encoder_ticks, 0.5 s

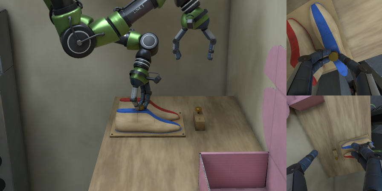R joints 7 9 113 -18 -86 -156, 542 -311 347, 0 0 -100, -81 58 0, 85, tips 0 -52 146, 12 51 147, -12 51 146. L joints -33 21 56 37 -93 66, 437 -92 110, 0 0 -100, -81 -59 1, 17, tips 0 18 144, 12 -16 146, -12 -17 146. Torso joints 842. Base. Camera -95 -1433 669, 35 87 -34, 92 -38 -2
2125,2150,3339,1842,1066,274,85,0,-52,146,12,51,147,-12,51,146,1671,2283,2690,2472,991,2799,17,0,18,144,12,-16,146,-12,-17,146,842,0,0,2048

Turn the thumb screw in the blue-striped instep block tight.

2126,2151,3339,1842,1066,274,85,0,-52,146,12,51,147,-12,51,146,1626,2397,2508,2265,834,2373,2,0,3,138,12,-5,142,-12,-5,142,842,0,0,2048
